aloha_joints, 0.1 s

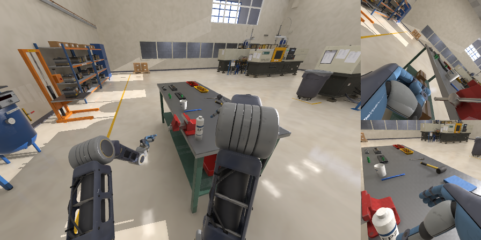R joints 31 15 -12 95 58 34 -9, 714 -416 242, 56 44 -70, 59 -81 -3, 74, tips 13 -4 105, 18 83 105, 3 82 105, -10 83 102. L joints 9 56 22 97 -31 -54 98, 872 -55 38, 38 -92 7, -92 -37 14, 0, tips 18 -38 68, 15 -38 104, 5 -37 62, -9 -34 55. Torso joints 458. Camera 149 -26 575, 83 -25 -50, -29 -96 0
[0.150, 0.969, 0.377, 1.685, -0.547, -0.948, 1.713, 0.00, 0.018, -0.038, 0.068, 0.015, -0.038, 0.104, 0.005, -0.037, 0.062, -0.009, -0.034, 0.055, 0.534, 0.254, -0.203, 1.654, 1.004, 0.586, -0.159, 0.92, 0.013, -0.004, 0.105, 0.018, 0.083, 0.105, 0.003, 0.082, 0.105, -0.010, 0.083, 0.102, 0.458]

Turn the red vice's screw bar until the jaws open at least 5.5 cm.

[0.150, 1.114, 0.411, 1.533, -0.708, -0.988, 1.813, 0.00, 0.018, -0.038, 0.068, 0.015, -0.038, 0.103, 0.005, -0.036, 0.063, -0.008, -0.033, 0.056, 0.533, 0.318, -0.184, 1.583, 0.987, 0.621, -0.213, 0.91, 0.013, -0.004, 0.105, 0.018, 0.082, 0.105, 0.003, 0.082, 0.105, -0.011, 0.084, 0.102, 0.458]
